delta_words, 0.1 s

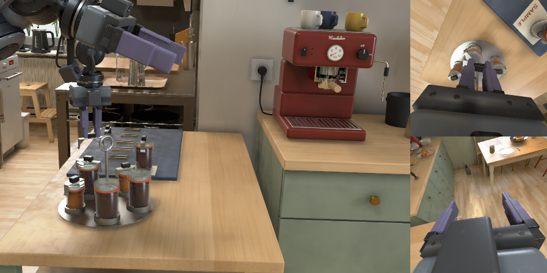R -45 75 661, 93 36 -8, -9 -1 -100, 94. L -280 332 1149, -1 100 0, 89 1 45, 21. Base. Camera 1302, 1 28 96, 100 -4 0

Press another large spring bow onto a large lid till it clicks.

R right 0 tipaway 0 L left 10 up 8 near 51 cw 7 close 21 B500500500
